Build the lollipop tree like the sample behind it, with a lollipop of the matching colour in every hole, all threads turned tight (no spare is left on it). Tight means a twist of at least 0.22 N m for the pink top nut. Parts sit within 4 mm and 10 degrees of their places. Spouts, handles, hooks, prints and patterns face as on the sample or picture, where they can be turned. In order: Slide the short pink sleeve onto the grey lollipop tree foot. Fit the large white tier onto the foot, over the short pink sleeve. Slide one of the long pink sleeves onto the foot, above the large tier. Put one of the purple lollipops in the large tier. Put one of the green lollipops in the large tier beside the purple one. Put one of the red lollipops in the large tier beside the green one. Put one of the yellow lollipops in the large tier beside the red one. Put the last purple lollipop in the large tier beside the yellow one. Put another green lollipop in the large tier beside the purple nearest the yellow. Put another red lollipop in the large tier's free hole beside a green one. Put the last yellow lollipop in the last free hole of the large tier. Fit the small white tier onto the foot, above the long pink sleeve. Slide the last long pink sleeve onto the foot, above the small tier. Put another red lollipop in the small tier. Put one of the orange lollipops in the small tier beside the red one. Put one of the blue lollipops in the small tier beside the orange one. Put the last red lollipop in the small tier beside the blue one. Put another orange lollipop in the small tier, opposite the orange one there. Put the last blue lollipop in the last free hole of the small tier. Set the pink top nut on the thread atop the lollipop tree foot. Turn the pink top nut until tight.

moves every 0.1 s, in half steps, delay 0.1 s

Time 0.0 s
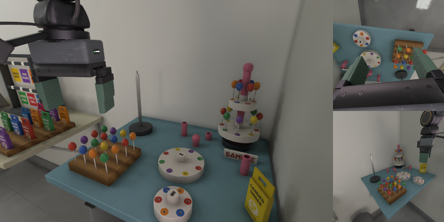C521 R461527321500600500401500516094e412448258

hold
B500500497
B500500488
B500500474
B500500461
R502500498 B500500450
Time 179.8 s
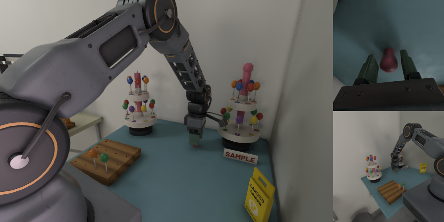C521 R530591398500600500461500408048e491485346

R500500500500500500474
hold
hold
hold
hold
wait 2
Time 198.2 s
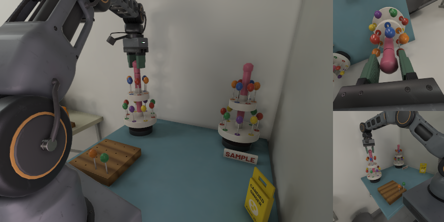C521 R470522432500600500418500557041e459471348

R500500500500392500500
R500500500500390500500
R500500500500392500500
R500500500500392500500
R500500500500392500500
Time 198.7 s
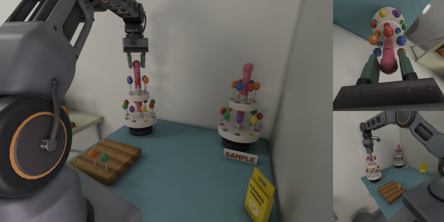C521 R470522432499600499408499461041e459471348

R500500500500392500500
R500498500500392500500
R500498500500392500500
R500500500502392500500
R500500500502392500500
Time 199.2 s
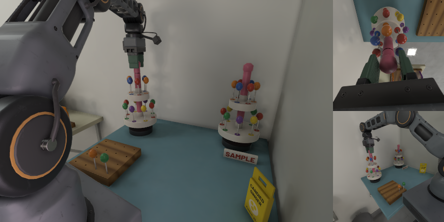C521 R470522432500600499485499401041e459471348

R500500498500392500500
R500500500500392500500
R500500500500394500479
R500500500500408500500
R500500500500430500500
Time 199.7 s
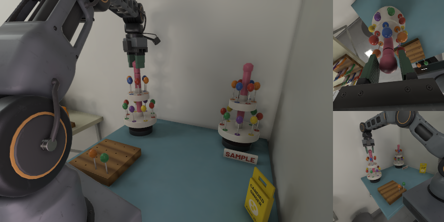C521 R470522432499600499575500434041e459471348

R500500500500462500500
hold
R502500498500498500500
hold
hold
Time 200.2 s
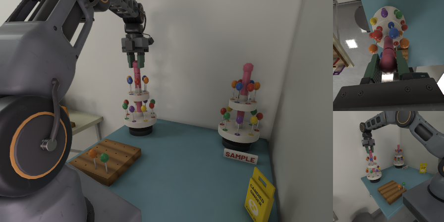C521 R470522432499600499593500462031e459471348

hold
R500500500500528500500
R500500500500558500500
R500500500500582500500
R502500498500598500500
R502500498500606500500
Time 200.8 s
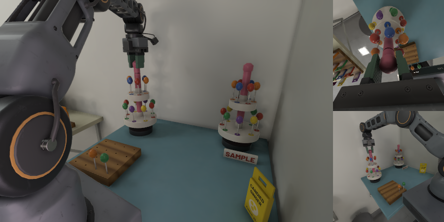C521 R470522432499600499572500431031e459471348

R502500498500608500500
R502500498500608500500
R502500498500610500500
R502500498500610500500
R502500498500608500500
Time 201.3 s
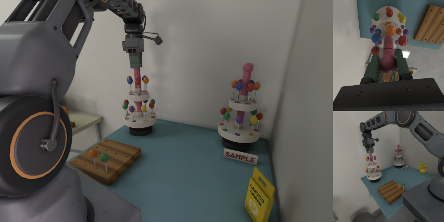C521 R469522432500600500481500402031e459471348

R502500498500608500500
R502500498500608500500
R500500498500608500500
R500500498500608500500
R501500496500610500500
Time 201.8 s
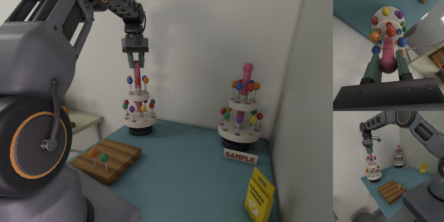C521 R470522432500600500407500464031e459471348

R501500496500610500500
R500500498500608502500
R500500498500608502500
R500500498500608500500
R500500498500608502500
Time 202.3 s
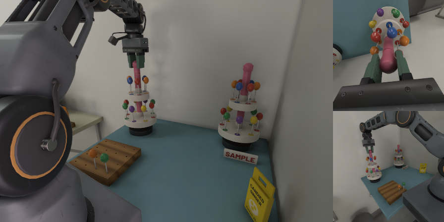C521 R470522432500600500420500560031e459471348

R500500498500608502500
R500500498500608500500
R500500498500608500500
R500500498500610500500
R500500498500610500500
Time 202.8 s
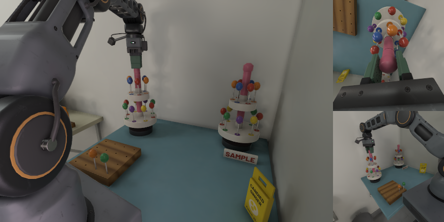C521 R470522432500600499509501600031e459471348

R500500498500608500500
R500500498500608500500
R500500498500606500500
R500500500500590500500
R500500500500570500500
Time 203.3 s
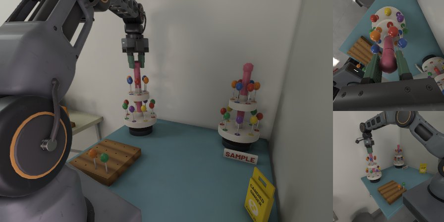C521 R470522432500600499589501546031e459471348

R500500500500540500500
hold
hold
hold
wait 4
R500500500500474500510
